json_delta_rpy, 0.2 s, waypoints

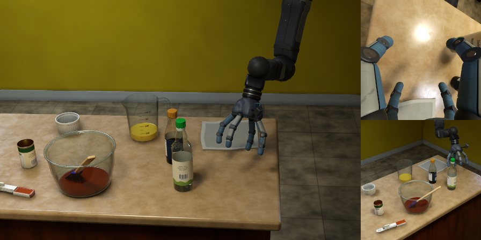R 470 -199 1012, 47 -23 -85, -46 -89 -2, 130, tips 0 -75 147, 71 0 147, 0 71 147, -70 0 148. Camera 2104 -142 1998, -87 -13 -48, -12 99 -4

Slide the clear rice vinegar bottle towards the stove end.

{"arm": {"position": {"x": -0.2, "y": -28.0, "z": 3.6}, "rotation": {"roll": -7.1, "pitch": -1.9, "yaw": 8.1}, "grip": 0.83, "thumb": {"thumb_x": 0.0, "thumb_y": 5.0, "thumb_z": 0.0}, "index": {"index_x": 0.0, "index_y": 0.0, "index_z": -1.0}, "middle": {"middle_x": 0.0, "middle_y": -1.0, "middle_z": 0.0}, "ring": {"ring_x": -1.0, "ring_y": 0.0, "ring_z": 0.0}}}
